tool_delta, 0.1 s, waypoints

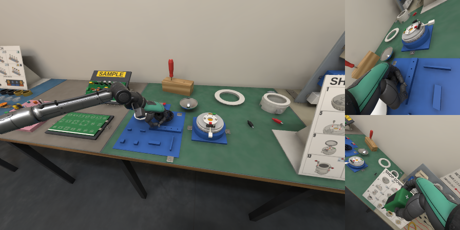R 522 4 116, -2 100 0, 0 0 100, 37, tips 15 18 124, 23 70 125, 6 70 126, -10 43 56, -22 42 51. L -78 391 386, 0 100 0, -83 0 -56, 0, tips 18 -36 106, 19 -54 109, 7 -44 66, -10 -41 60, -22 -41 54. Base. Head 11 27. Camera 1199, -3 66 75, 100 5 0

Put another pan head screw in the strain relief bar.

R500499499500500500485t500517496i499492498m499492497r500500501l500500501 L533469462500500501501t500496498i501504498m500500500r500500500l501500501 B500500500 E496501
